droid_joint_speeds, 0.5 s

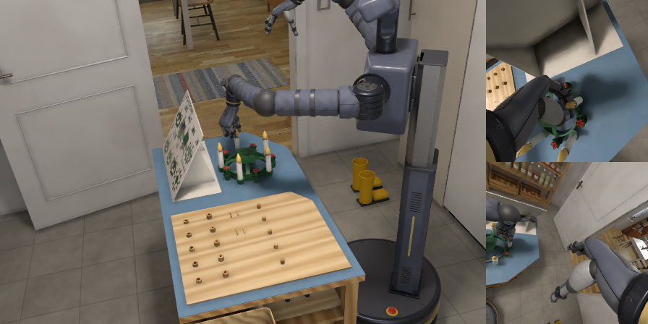R joints 125 45 -81 107 -89 97 -118, 481 -167 481, 0 0 -100, 100 0 0, 96, tips 15 -12 123, 21 106 124, 4 106 125, -13 107 122, -28 104 102. L joints 88 13 -98 64 81 -84 101, 624 57 125, -28 -32 -90, -59 -68 43, 13, tips 15 -33 124, 24 -60 125, 7 -61 126, -10 -40 61, -21 -40 55. Torso joints 744. Base. Camera -154 1746 1161, 35 -77 -54, -93 -36 -8

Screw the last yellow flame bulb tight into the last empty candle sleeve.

[0.01, -0.01, 0.00, -0.01, 0.01, 0.01, -0.01, 0.00, 0.000, 0.000, 0.000, 0.000, 0.000, 0.000, 0.000, 0.000, 0.000, 0.000, 0.000, 0.000, 0.000, 0.000, 0.000, -0.02, 0.00, 0.06, -0.11, 0.14, 0.33, -2.21, 1.00, 0.000, 0.000, 0.000, 0.000, 0.000, 0.000, 0.000, 0.000, 0.000, 0.000, -0.002, -0.006, -0.001, -0.002, -0.004, -0.005, 0.000, 0.000, 0.000]
